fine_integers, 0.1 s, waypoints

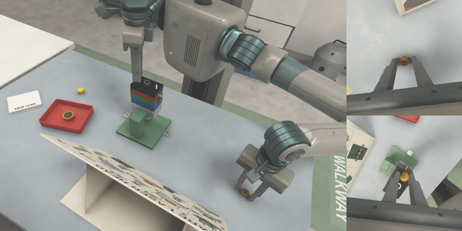R 430 64 1070, 0 0 -100, -76 -65 0, 24. L 391 504 871, 0 0 -100, 3 -100 0, 40. Camera 791 496 1495, -54 -41 -73, -68 73 9
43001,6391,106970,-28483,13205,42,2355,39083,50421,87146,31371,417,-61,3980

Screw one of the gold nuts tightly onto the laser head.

42994,6376,107022,-28617,13004,-29,3354,39124,50375,87144,31383,170,-18,3980
